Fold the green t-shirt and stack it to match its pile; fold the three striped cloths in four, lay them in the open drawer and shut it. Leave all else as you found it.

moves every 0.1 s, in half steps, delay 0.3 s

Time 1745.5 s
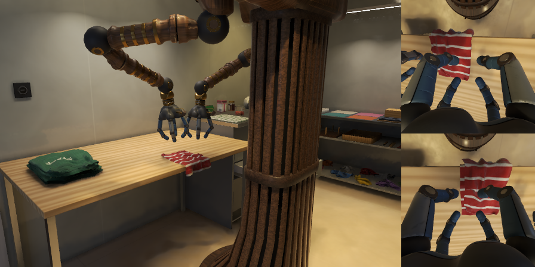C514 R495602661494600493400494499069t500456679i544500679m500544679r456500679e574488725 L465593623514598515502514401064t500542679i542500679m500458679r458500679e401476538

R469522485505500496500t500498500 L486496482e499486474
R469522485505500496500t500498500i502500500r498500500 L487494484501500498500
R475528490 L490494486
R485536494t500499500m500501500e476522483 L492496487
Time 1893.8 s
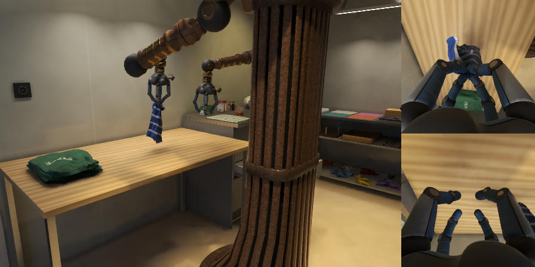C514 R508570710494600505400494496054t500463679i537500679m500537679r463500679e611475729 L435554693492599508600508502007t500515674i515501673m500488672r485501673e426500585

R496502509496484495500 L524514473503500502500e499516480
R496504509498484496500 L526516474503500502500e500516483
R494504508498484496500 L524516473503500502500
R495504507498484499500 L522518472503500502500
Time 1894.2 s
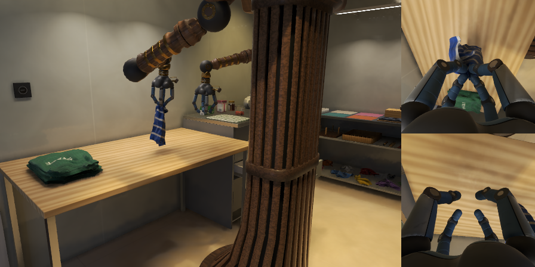C514 R507571713497600502401498483054t500463679i537500679m500537679r463500679e608473730 L440558688489599510599511502007t500515674i515501673m500488672r485501673e426506580

R494506505500482500500 L523522475502500504500
R495508504501482498500 L523524475
R493506503500482500500 L523524475502500501500
R493506503500482500500 L523524475503500502500e504518481
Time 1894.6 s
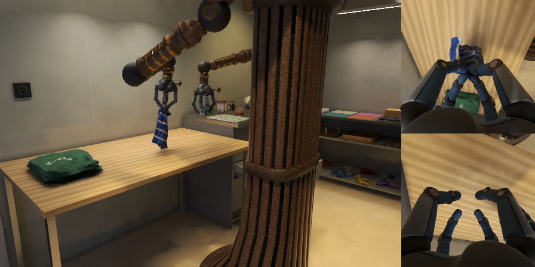C514 R505572715500600500404500471054t500463679i537500679m500537679r463500679e605473730 L446562683487598513599513502007t500515674i515501673m500488672r485501673e426511574

R493506503502482501500 L523524475505500503500e504516481
R493506503502484501500 L523524475
R495508504500484500500 L523524475502500504500
R495508504500482500500 L522524476502500504500
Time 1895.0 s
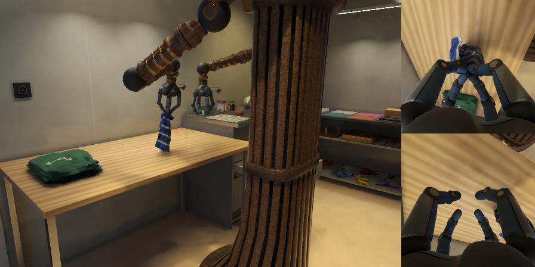C514 R504574717500600500409500459054t500463679i537500679m500537679r463500679e603473730 L450567678485598514599515502007t500515674i515501673m500488672r485501673e427515570

R495506504500482500500 L525524476503500502500
R494506501500482500500e482494502 L522526476505500503500
R491506499502482501500 L520530475e507516480
R491504499502482501500 L520532475502500504500e507516483
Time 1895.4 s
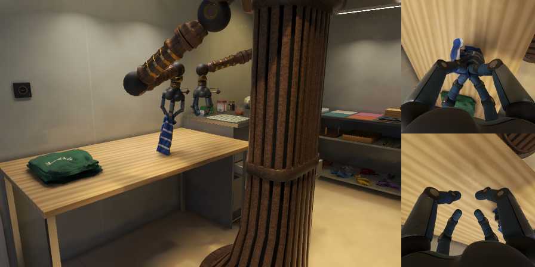C514 R503576718500600500416500445054t500463679i537500679m500537679r463500679e601473730 L456574673482597517598518503007t500515674i515501673m500488672r485501673e429520565

R493504500500482500500 L519532477504500505500e510518483
R493506500500482500500 L521532478505498503500e511520481
R493506500501482498500 L521532478505498503500e511518481
R493506500500482500500 L521532478502500504500
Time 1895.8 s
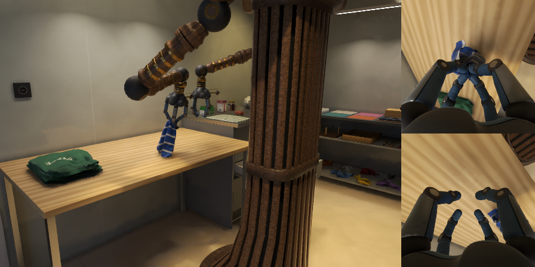C514 R501578719499600500424500435054t500463679i537500679m500537679r463500679e599472730 L460580669480596519598520503007t500515674i515501673m500488672r485501673e431525560

R491504499502482501500 L521532478502500504500
R491506499502482501500 L521532478505500503500
R493504500500482500500 L519532477505500503500t500479486
R493504500500482500500 L520532475503500502500
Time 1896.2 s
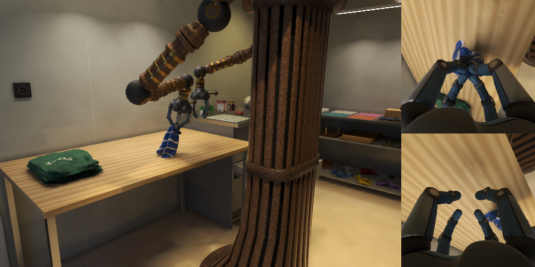C514 R499580720500600500435500424054t500463679i537500679m500537679r463500679e596472730 L465588664477595522597523504007t500515674i515501673m500488672r485501673e434529556

R493506500500480500500 L519532477503500502500e508510486
R492506497500480500500 L519534479504500505500m500530477e506508487
R491506496502482501500 L519536479504500505500t500479485e509512487
R490506493502482501500 L519536479505500503500r531500477e510514485
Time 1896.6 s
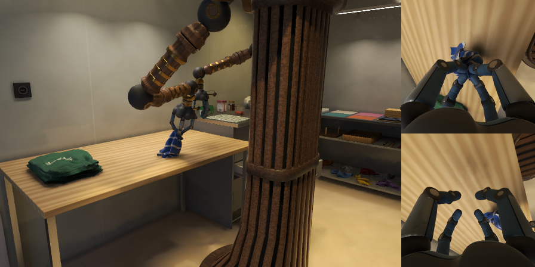C514 R497581720500600500447500415054t500463679i537500679m500537679r463500679e594472730 L469596660474593525597525505007t500515674i515501673m500488672r485500673e437534551

R490506493500480500500 L519536479505500503500
R490506493500480500500 L518536478
R492508494500480500500 L517536480503500502500
R492508494500482500500 L518536481505500503500
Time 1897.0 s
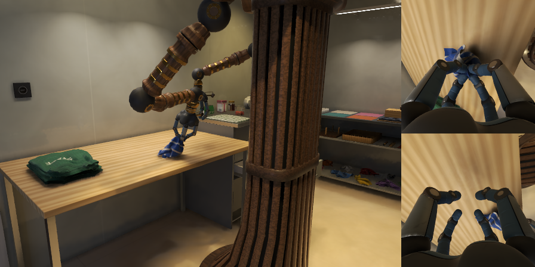C514 R495583720500600500460500408054t500463679i537500679m500537679r463500679e592473730 L473604656471592528596528506007t500515674i515501673m500488672r485500673e439536547

R490506493500482500500 L519536479504500505500e509508491
R490506493503480500500 L518536478504500505500e506506495
R492506494503480500500 L517536480505500503500
R493508493500482500500 L513532485
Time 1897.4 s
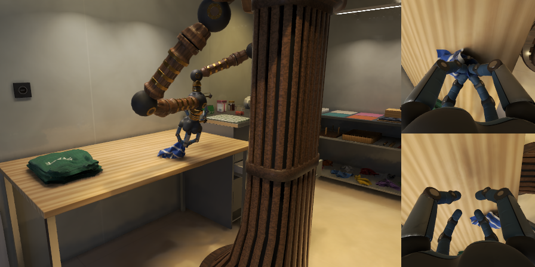C514 R493585719500600499475499403054t500463679i537500679m500537679r463500679e589474730 L477612652469590531595531506007t500515674i515501673m500488672r485500673e442540544

R493508490500482500500 L511526488500500500500
R493508490500482500500 L508526489
R493508490500484500500e482502497 L507524490
R496504492500490500500e487502498 L505512493
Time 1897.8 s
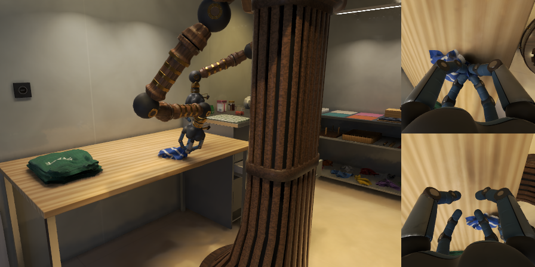C514 R491587718500600500488500401054t500463679i537500679m500537679r463500679e586474729 L480620649466588533594533507007t500515674i515501673m500488673r485500673e444541542

Re491502499
hold
hold
R483506483t500498500i501500500m500502500r499500500
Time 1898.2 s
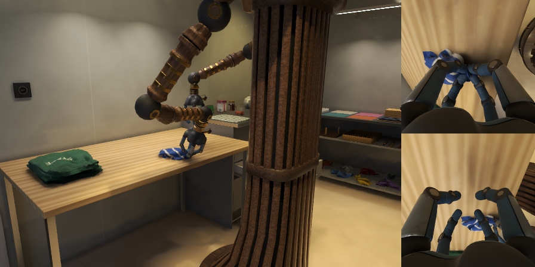C514 R490589717500600500502500400054t500463679i537500679m500537679r463500679e584475729 L482625647466588533594533507007t500515674i515501673m500488673r485500673e446543541

R466514468t500497500i503500500m500503500r497500500
R459516461 L500500497
R458516463502500501500t500498500m500502500e455516488
R459516464t500498500i502500500m500502500r498500500e453514486
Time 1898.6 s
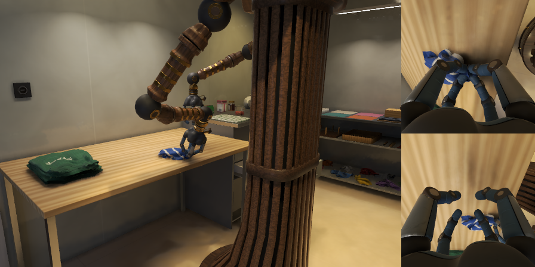C514 R487590714500600500502500400055t500462679i537500679m500537679r463500679e582475729 L482625647466588533594533507007t500515674i515501673m500488673r485500673e446543541

R462514463t500498500i503500500m500503500r497500500e454518485
R462514463t500498500e451520483
R459516464t500498500m500502500r497500500e452520481
R459516464t500497500i502500500m500502500r497500500e453520479
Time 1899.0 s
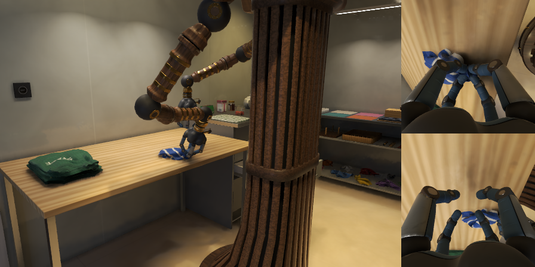C514 R478595707500600500502500400061t500459679i540500679m500540679r460500679e572479726 L482625647466588533594533507007t500515674i515501673m500488673r485500673e446543541

R462514463i502500500m500502500e453516479
R462514463t500497500i503500500m500503500r497500500
R461516465i503500500
R461516465t500498500i503500500m500503500r497500500
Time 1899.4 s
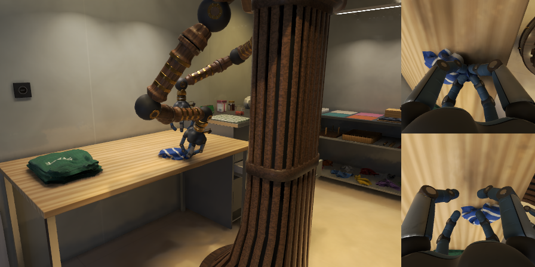C514 R470598700500600500502500400066t500457679i542500679m500542679r457500679e562483722 L482625647466588533594533507007t500515674i515501673m500488673r485500673e446543541

R462516463t500498500m500503500
R462514463t500497500i503500500m500503500r497500500
R461514465e455514470
R461516465t500497500i503500500m500503500r497500500e453512469
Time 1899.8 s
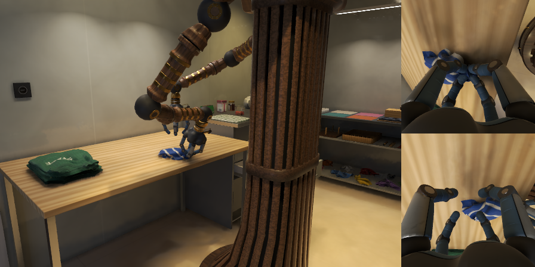C514 R460602691500600500502500400072t500454679i546500679m500546679r454500679e552487717 L482625647466588533594533507007t500515674i515501673m500488673r485500673e446543541

R464514467m500502500
R479506478t500499500
R496500492
hold
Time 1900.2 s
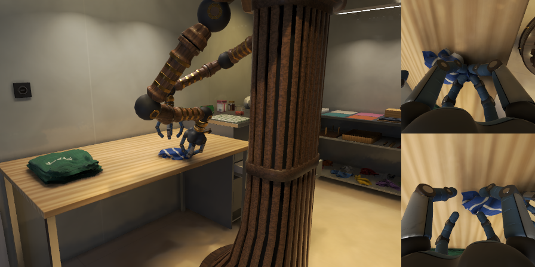C514 R451606684500600500502500400078t500451679i549500679m500549679r451500679e542490711 L482625647466588533594533507007t500515674i515501673m500488673r485500673e446543541

hold
hold
R502506501t500503500i497500500m500497500r504500500
R500512503t500505499i493500498m500493498r507500498
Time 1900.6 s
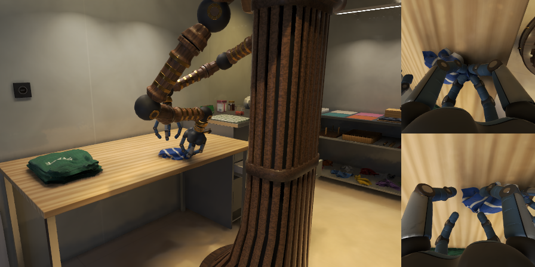C514 R449607682500600500501500400080t500450679i550500679m500550679r450500679e540491708 L482625647466588533594533507007t500515674i515501673m500488673r485500673e446543541

R500514503t500515495i478500493m500478493r522500492
R502512501t500504500i496500500m500496500r504500500
R502512501t500502501i499500502m500499502r501500502
R500512503t500499503i503500504m500503504r497500504
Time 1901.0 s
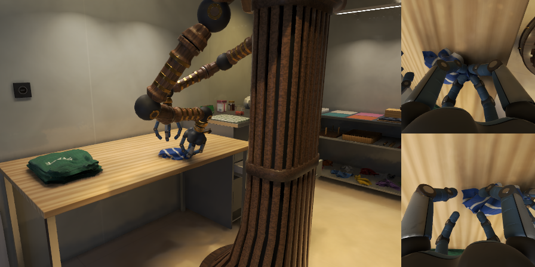C514 R449608682500600500501500400075t500453679i547500679m500547679r453500679e540492708 L482625647466588533594533507007t500515674i515501673m500488673r485500673e446543541

R500514503t500503501i498500501m500498501r502500501
R502514504t500504500i495500500m500495500r505500500
R502512504t500505500i495500500m500495500r505500500
R500512503t500505500i495500500m500495500r505500500
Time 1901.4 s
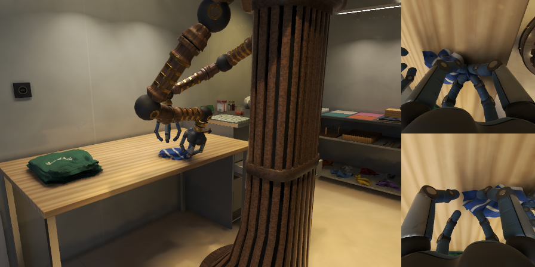C514 R449612683500600500502500400061t500459679i540500679m500540679r460500679e539494707 L482625647466588533594533507007t500515674i515501673m500488673r485500673e446543541

R502514501t500505500i495500500m500495500r505500500
R502512501t500505500i495500500m500495500r505500500
R502512501t500505500i495500500m500495500r505500500e491504491
R503512500t500505500i495500500m500495500r505500500
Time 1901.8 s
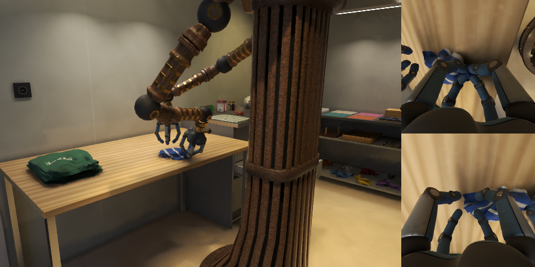C514 R449615684500600500502500400050t500465679i534500679m500534679r466500679e539496706 L482625647466588533594533507007t500515674i515501673m500488673r485500673e446543541

R501512498t500505500i495500500m500495500r505500500
R501514498t500505500i495500500m500495500r505500500
R501514498t500505500i495500500m500495500r505500500
R501512498t500505500i494500500m500494500r506500500
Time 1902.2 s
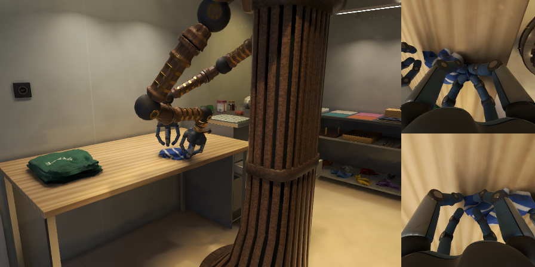C514 R449619685500600500501500400038t500471679i529500679m500529679r471500679e538498704 L482625647466588533594533507007t500515674i515501673m500488673r485500673e446543541

R501512498t500505500i494500500m500494500r506500500
R501512498t500505500i494500500m500494500r506500500
R501512498t500505500i494500500m500494500r506500500
R501512498t500505500i494500499m500494499r506500499
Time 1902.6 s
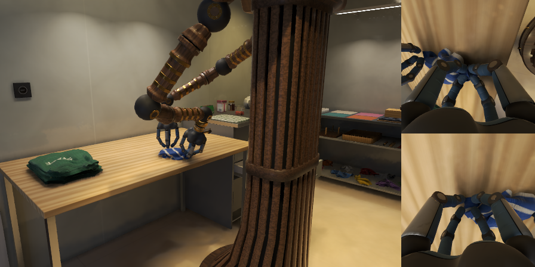C514 R449622684500600500502500400026t500477679i523500679m500523679r477500679e538500703 L482625647466588533594533507007t500515674i515501673m500488673r485500673e446543541

R502514497t500505500i494500499m500494499r506500499
R502512497t500504498i494500497m500494497r506500497
R503506500t500510495i485500492m500485492r515500492
Rt500502500i499500500m500499500r501500500
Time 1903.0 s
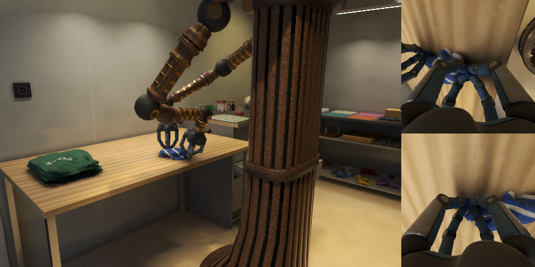C514 R449625684500600500502500400015t500483679i517500679m500517679r483500679e537502701 L482625647466588533594533507007t500515674i515501673m500488673r485500673e446543541

Rt500503498i495500497m500495497r505500497
R501498498t500509495i486500492m500486492r514500492
Rt500499501i501500501m500501501r499500501
R501500498t500504498i495500497m500494497r505500497
R501504498t500509495i487500492m500487492r512500492
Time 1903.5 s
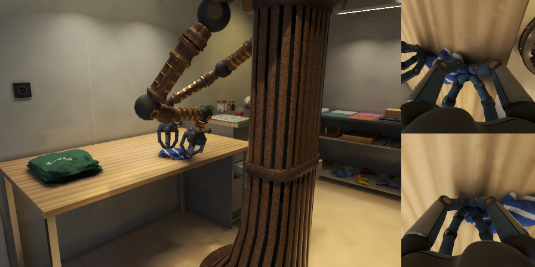C514 R449627684500600500501500400003t500488677i511500677m500511677r489500677e537503701 L482625647466588533594533507007t500515674i515501673m500488673r485500673e446543541

R503506500t500500501i501500501m500501501r499500501
R503502500t500499501
hold
hold
R501502498
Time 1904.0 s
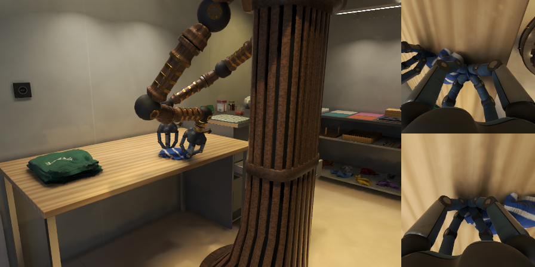C514 R449628684500600500502500400003t500488678i511500677m500511677r489500677e537504700 L482625647466588533594533507007t500515674i515501673m500488673r485500673e446543541

R501506498
hold
R503500500
hold
hold
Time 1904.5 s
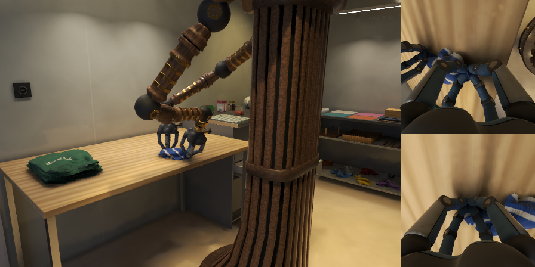C514 R449629684500600500502500400007t500486679i513500679m500513679r487500679e537504699 L482625647466588533594533507007t500515674i515501673m500488673r485500673e446543541

R501502498
R501506498
R504506498
Rr499501501
hold
Rt500501500
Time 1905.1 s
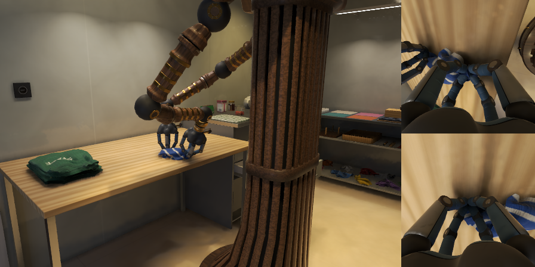C514 R448629684500600500502500400007t500486679i513500679m500513679r488500678e537505699 L482625647466588533594533507007t500515674i515501673m500488673r485500673e446543541

R503506500i500501500
R501506508
R498506516e491500491
R498506520
R498506523r498499501
R498506523m499499500
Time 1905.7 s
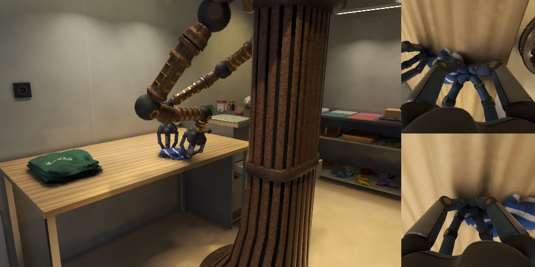C514 R448629685500600500502500400006t500487679i513500679m500513679r488501678e537505699 L482625647466588533594533507007t500515674i515501673m500488673r485500673e446543541

R498506523
R498506523r497499502
R498506523
R498506523r497498502
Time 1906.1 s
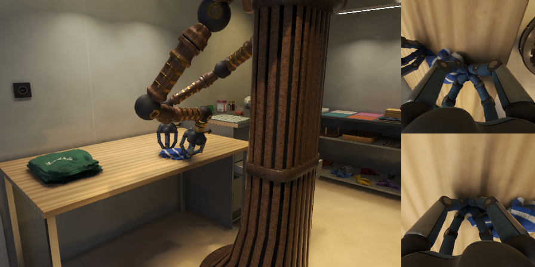C514 R447629689500600500502500400006t500487679i513501679m500513679r488501678e536504699 L482625647466588533594533507007t500515674i515501673m500488673r485500673e446543541

R497506522
R495506524m499498499
R495506524
R495506524r496498502
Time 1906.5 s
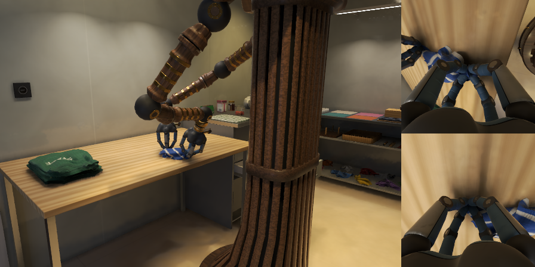C514 R446629694500600500502500400006t500487679i513500679m500513679r488501679e535505698 L482625647466588533594533507007t500515674i515501673m500488673r485500673e446543541

R494506525i500499500
R496506527r496497502
R496506527r495497502
R496506527m498498499
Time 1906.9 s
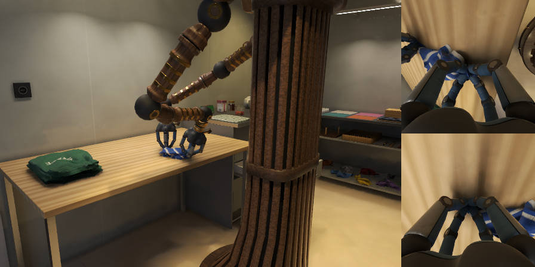C514 R444629699500600500502500400006t500487679i513501679m500513679r488501678e534505697 L482625647466588533594533507007t500515674i515501673m500488673r485500673e446543541

R495506524
R498506516
Rt500499500
Rr495496503
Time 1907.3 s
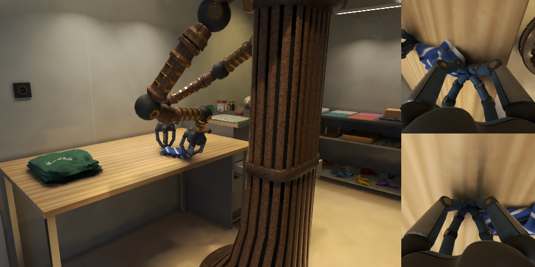C514 R442629705500600500502500400006t500488679i513500679m500513679r488501678e532506694 L482625647466588533594533507006t500515674i515501673m500488673r485500673e446543541

hold
R503504502t500496500i503499500m499502499r492496503
R504498501t500495500i505499500m499504499r490496503e492494497
R506490499t500497500i503500500
R502482497t500495500i506501500m500507501r486497503
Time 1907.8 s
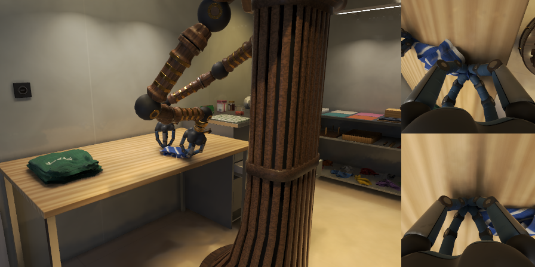C514 R442629706500600500502500400006t500487679i513500679m500513679r488501678e531506694 L482625647466588533594533507006t500515674i515501673m500488673r485500673e446543541

R503478495t500497500i503501500m501504501r496501500
R505476493t500493500i508500500m501508501r496503498
R505478493t500498500i503500500m501503500r502503498
R502480494t500493500i508500500m500508500r496502498
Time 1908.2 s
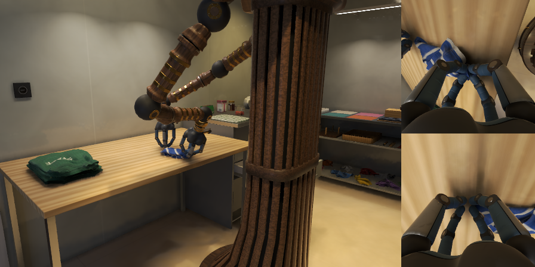C514 R442628706500600500501500400015t500482679i517500679m499517678r478497681e532504696 L482625647466588533594533507006t500515674i515501673m500488673r485500673e446543541

R502480494t500497500i503500500m500503500r499501499
R503480492t500492500i508500500m500508500r493500500
R501478491t500497500i503500500m500503500r497500500
R501478491t500493500i508500500m500508500r492500500
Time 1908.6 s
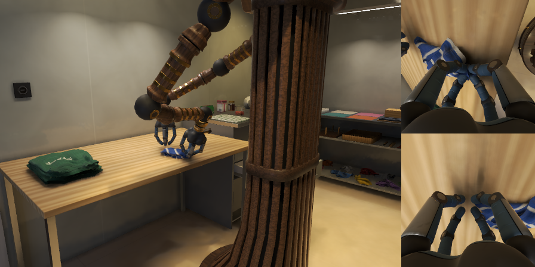C514 R442623705500600500502500400029t500475679i524500678m500524678r475500678e534501699 L482625647466588533594533507006t500515674i515501673m500488673r485500673e446543541

R503478492t500498500i504500500m500503500r497500500
R502478494t500493500i508500500m500508500r492500500
R503480492t500497501i503500501m500503501r497500501
R503480492t500492500i508500500m500508500r492500500e495488504
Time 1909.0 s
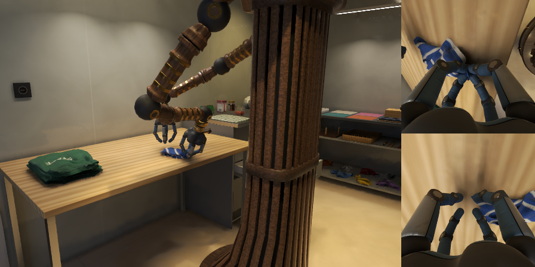C514 R442618703500600500502500400042t500469679i530500678m500530678r470500678e535499701 L482625647466588533594533507006t500515674i515501673m500488673r485500673e446543541

R501480491t500490500i510500500m500510500r490500500
R501486496i509500500
hold
hold
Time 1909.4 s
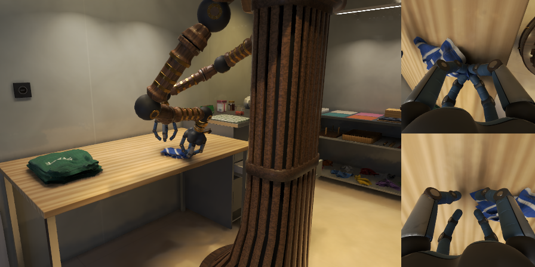C514 R442614702500600500501500400055t500462679i537500679m500537679r463500679e536496703 L482625647466588533594533507006t500515674i515501673m500488673r485500673e446543541

hold
R506502495500514500500
R510506490500530500500t500504499i494500499m500495499r505500499
R513508489500534500500t500502500i498500500m500499500r501500500
R513508492500534500500t500505498i493500498m500494498r506500498
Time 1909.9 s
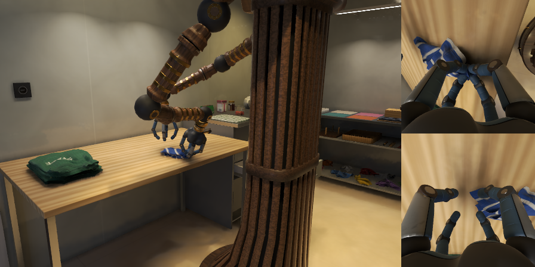C514 R442613702500600500501500400069t500455679i544500679m500544678r456500679e536495704 L482625647466588533594533507006t500515674i515501673m500488673r485500673e446543541

R511506491500534500500t500513495i482500493m500482493r518500493e502506497
R511508488500532500500t500503501i498500501m500497501r503500501e498502496
R511508491500532500500t500503500i495500499m500496499r505500499e502508497
R511508491500534500500t500495503i507500504m500507504r493500504
